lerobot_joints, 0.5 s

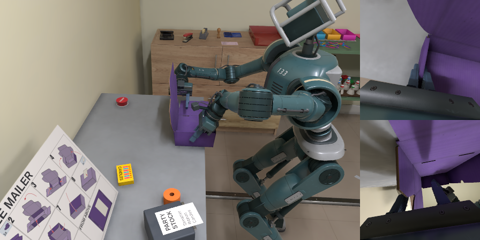R joints 48 33 -40 85 -73 72 -63, 513 -64 63, -1 90 -44, -100 -3 -4, 56. L joints 116 39 -126 130 58 -65 -79, 443 152 43, 54 2 -84, 3 -100 0, 9. Torso joints 277. Base. Camera 435 1119 739, 5 -84 -54, -100 -7 1
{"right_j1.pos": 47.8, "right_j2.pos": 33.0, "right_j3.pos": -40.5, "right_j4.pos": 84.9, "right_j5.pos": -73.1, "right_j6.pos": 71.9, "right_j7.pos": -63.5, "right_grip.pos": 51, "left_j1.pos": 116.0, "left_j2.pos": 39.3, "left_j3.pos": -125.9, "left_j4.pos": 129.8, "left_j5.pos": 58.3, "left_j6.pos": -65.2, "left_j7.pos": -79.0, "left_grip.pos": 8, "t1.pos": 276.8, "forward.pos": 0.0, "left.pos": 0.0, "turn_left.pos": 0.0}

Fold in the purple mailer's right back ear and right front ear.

{"right_j1.pos": 48.3, "right_j2.pos": 35.4, "right_j3.pos": -38.9, "right_j4.pos": 84.7, "right_j5.pos": -70.9, "right_j6.pos": 74.4, "right_j7.pos": -64.2, "right_grip.pos": 91, "left_j1.pos": 115.6, "left_j2.pos": 39.1, "left_j3.pos": -126.0, "left_j4.pos": 129.4, "left_j5.pos": 58.3, "left_j6.pos": -64.9, "left_j7.pos": -79.0, "left_grip.pos": 4, "t1.pos": 276.6, "forward.pos": 0.0, "left.pos": 0.2, "turn_left.pos": 0.0}
